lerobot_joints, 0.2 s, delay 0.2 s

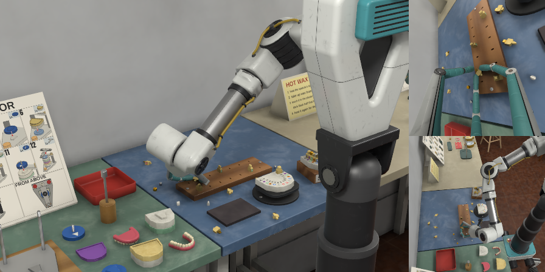R joints 67 -5 -126 79 47 -98 -24, 547 -1 29, 46 -58 -67, -42 52 -74, 16, tips 0 -14 199, 14 5 199, -13 5 199. Torso joints 515. Base. Camera -753 878 869, 74 -52 -42, -58 -82 -1
{"j1.pos": 67.1, "j2.pos": -5.2, "j3.pos": -126.1, "j4.pos": 79.3, "j5.pos": 47.4, "j6.pos": -98.0, "j7.pos": -24.5, "grip.pos": 9, "thumb_x.pos": 0.0, "thumb_y.pos": -14.3, "thumb_z.pos": 199.4, "index_x.pos": 14.1, "index_y.pos": 4.7, "index_z.pos": 199.1, "middle_x.pos": -13.3, "middle_y.pos": 4.8, "middle_z.pos": 199.0, "t1.pos": 514.9, "forward.pos": 0.0, "left.pos": 0.0, "turn_left.pos": 0.0}

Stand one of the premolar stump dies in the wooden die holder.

{"j1.pos": 67.1, "j2.pos": -5.1, "j3.pos": -126.2, "j4.pos": 79.2, "j5.pos": 47.3, "j6.pos": -97.8, "j7.pos": -24.5, "grip.pos": 5, "thumb_x.pos": 0.0, "thumb_y.pos": -5.7, "thumb_z.pos": 199.4, "index_x.pos": 12.0, "index_y.pos": 7.2, "index_z.pos": 199.4, "middle_x.pos": -11.9, "middle_y.pos": 7.0, "middle_z.pos": 199.3, "t1.pos": 514.9, "forward.pos": 0.1, "left.pos": -0.2, "turn_left.pos": 0.0}
